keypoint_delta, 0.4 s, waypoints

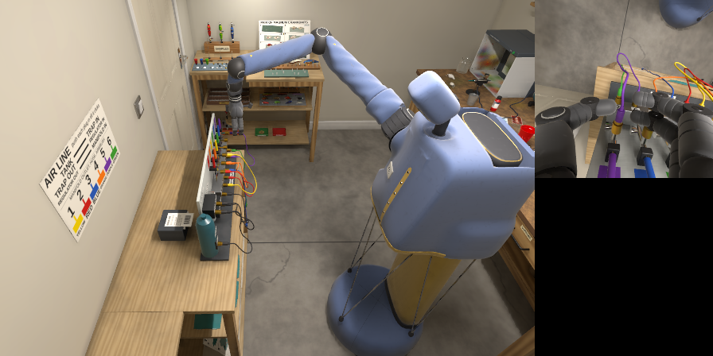R -158 1030 1444, -1 100 -4, 17 -4 -99, 21, tips 0 -22 158, 15 21 160, -15 21 160. Base. Camera 2076, 0 69 73, 100 0 0

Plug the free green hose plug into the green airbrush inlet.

R585495517497502464492493474t500500500i500500500m500500500 B500500500
